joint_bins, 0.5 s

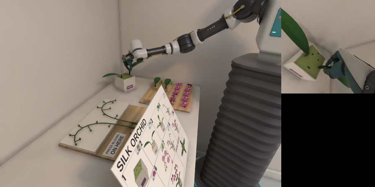R joints 12 53 56 9 -75 59, 289 -767 951, -31 -8 -95, 14 -99 4, 0, tips 16 36 124, 16 58 125, 6 45 63, -10 43 56, -22 41 51. Torso joints 455. Base. Camera 957 141 1333, -58 -67 -46, -76 65 2

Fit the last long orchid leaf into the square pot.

130 125 123 125 131 128 0 127 128 128 128 128 128 128 128 128 128 128 128 128 128 128 128 128 128 128
